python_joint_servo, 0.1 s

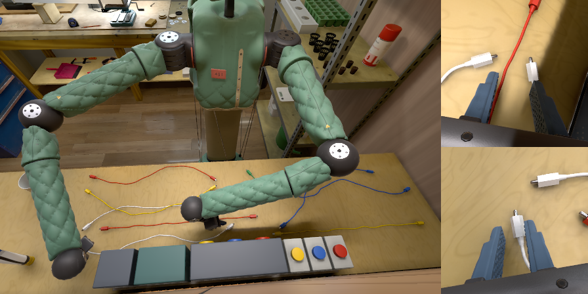R joints 86 56 -112 77 -103 95 -26, 769 -643 1003, -37 -44 -82, -76 65 0, 24. L joints 87 10 -111 93 -94 99 7, 689 -58 1025, -6 51 -86, 98 20 5, 38. Torso joints 887. Base. Camera 928 -90 1909, -57 4 -82, 5 100 2
right.servo_j([1.494, 0.980, -1.952, 1.347, -1.798, 1.664, -0.450])
right.gripper.move(0.024)
left.servo_j([1.520, 0.170, -1.936, 1.623, -1.640, 1.736, 0.127])
left.gripper.move(0.038)
torso.move(0.887)
base.move(0.000, 0.000, 0.000)

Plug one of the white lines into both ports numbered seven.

right.servo_j([1.491, 0.978, -1.953, 1.344, -1.799, 1.661, -0.449])
left.servo_j([1.516, 0.155, -1.981, 1.561, -1.650, 1.736, 0.002])
torso.move(0.886)
